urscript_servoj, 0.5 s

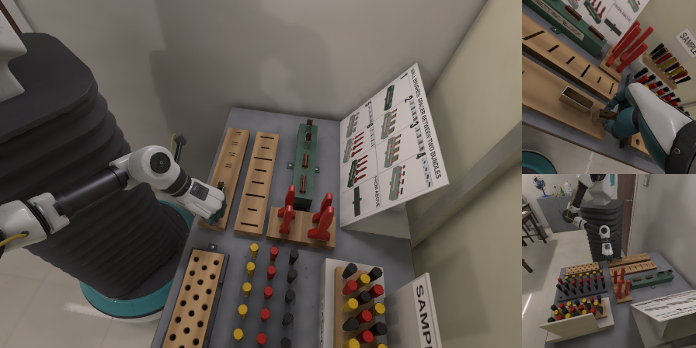R joints -41 18 116 -24 -63 80, 191 -379 30, 0 0 -100, 54 -84 0, 3, tips 11 33 123, 18 60 125, 6 43 71, -10 40 63, -21 40 56. Torso joints 450. Base. Camera 14 -706 704, 43 39 -81, 70 -71 3
servoj([-0.7172, 0.3105, 2.0269, -0.4243, -1.0961, 1.3941])
rq_move(246)
set_thumb([0.011, 0.033, 0.123])
set_index([0.018, 0.060, 0.125])
set_middle([0.006, 0.043, 0.071])
set_ring([-0.010, 0.040, 0.063])
set_little([-0.021, 0.040, 0.056])
set_torso([0.450])
set_base([0.000, 0.000, 0.0000])

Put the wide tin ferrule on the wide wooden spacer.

servoj([-0.6883, 0.3900, 2.1508, -0.3381, -1.2478, 1.3640])
rq_move(255)
set_thumb([0.020, 0.053, 0.117])
set_index([0.019, 0.041, 0.118])
set_middle([0.006, 0.043, 0.065])
set_ring([-0.010, 0.041, 0.057])
set_little([-0.021, 0.041, 0.052])
set_base([0.000, 0.000, 0.0004])
